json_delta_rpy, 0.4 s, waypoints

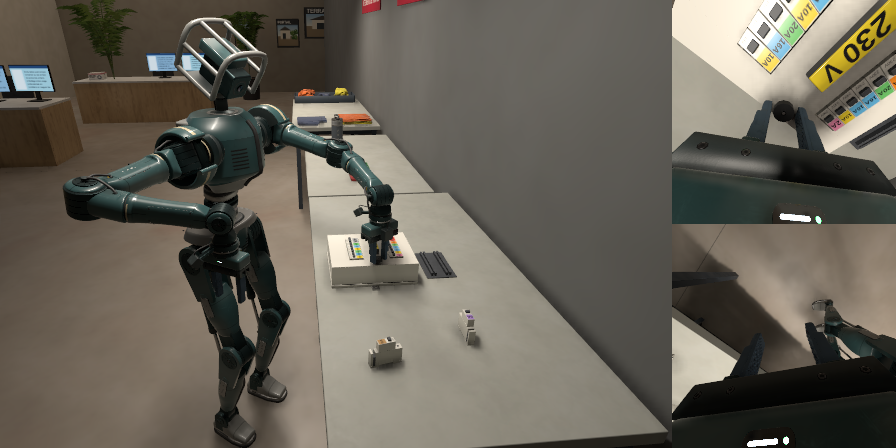R 330 -413 146, -1 -1 -100, -100 0 1, 58. L 579 4 98, 0 0 -100, 51 86 0, 34. Base. Camera 950 -1109 752, -38 82 -42, 91 42 0

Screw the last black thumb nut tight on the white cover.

{"right": {"position": {"x": 0.0, "y": 0.0, "z": -0.1}}, "left": {"position": {"x": 0.7, "y": -0.2, "z": 0.1}, "rotation": {"roll": -0.5, "pitch": 0.1, "yaw": 6.6}, "grip": 0.38}, "base": {"forward": 0.0, "left": 0.1, "turn_left": 0.0}}
